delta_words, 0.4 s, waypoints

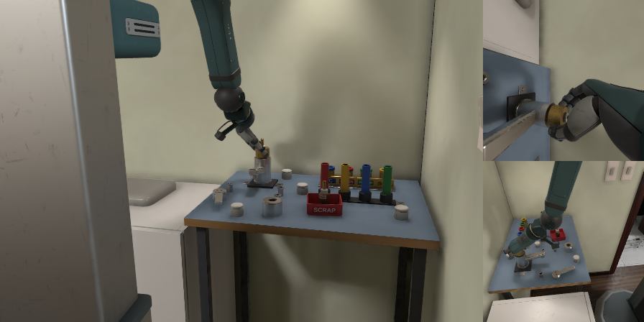R 51 273 1229, 60 79 15, -24 0 97, 41, tips 15 18 124, 21 74 126, 4 74 125. Base. Camera 1231, -1 24 97, 100 3 0

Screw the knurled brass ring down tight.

R right 0 close 20t500512498i500489498m500494499 B500500500
